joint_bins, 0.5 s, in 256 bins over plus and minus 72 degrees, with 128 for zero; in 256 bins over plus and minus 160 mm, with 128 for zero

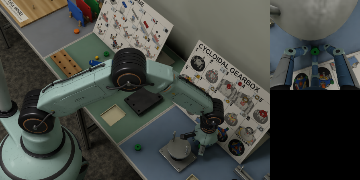R joints 39 44 81 7 49 -79, 435 -374 18, -1 0 -100, 81 59 0, 25, tips 0 -21 146, 18 10 147, -18 10 147. Torso joints 270. Base. Camera -164 -708 1265, 37 46 -81, 78 -62 0

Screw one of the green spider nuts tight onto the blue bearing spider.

128 128 128 128 128 128 10 128 135 125 119 123 124 137 123 124 128 128 128 128
